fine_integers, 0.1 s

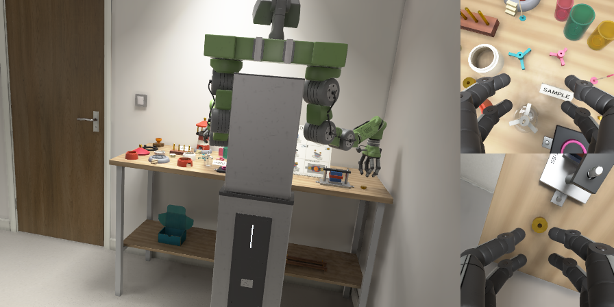R 464 -520 88, 0 1 -100, 91 42 1, 27, tips 18 -21 147, 18 22 147, -18 22 147, -18 -22 146. L 568 329 149, 52 15 -84, 24 -97 -3, 64, tips 18 40 147, 18 -40 146, -18 -40 146, -18 40 147. Base. Camera -1416 -90 544, 96 15 -22, 17 -98 8
46392,-51960,8817,-16840,-26475,-151,2705,1844,-2149,14678,1842,2156,14658,-1842,2191,14655,-1842,-2190,14642,56797,32899,14918,-29083,-3352,-8464,6438,1842,4022,14652,1842,-4017,14629,-1842,-3998,14627,-1842,3993,14654,0,0,0

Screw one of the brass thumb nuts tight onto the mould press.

46425,-52041,6543,-16810,-26583,-63,2771,1800,-2184,14672,1842,2158,14664,-1842,2213,14694,-1842,-2201,14613,56804,32909,14907,-29094,-3359,-8446,6465,1842,4036,14653,1842,-4024,14622,-1842,-3973,14631,-1842,4025,14656,-2,1,1
